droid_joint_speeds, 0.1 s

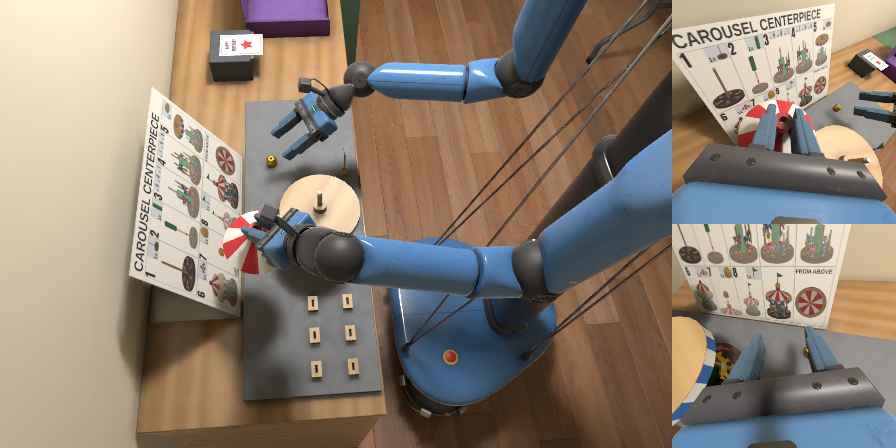R joints 12 -7 92 43 -41 126, 552 -212 139, 78 29 -55, 35 -94 0, 56. L joints -5 5 99 36 -59 137, 604 58 254, 62 -56 -55, -67 -74 0, 24. Torso joints 831. Base. Camera 515 499 1090, -6 -46 -88, -100 8 3

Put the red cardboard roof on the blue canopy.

[0.06, 0.34, -0.85, 0.30, 0.55, -0.27, 0.40, -0.49, -0.11, 0.44, -0.48, -0.03, 0.66, 1.00, 0.000, 0.000, 0.000, 0.00]
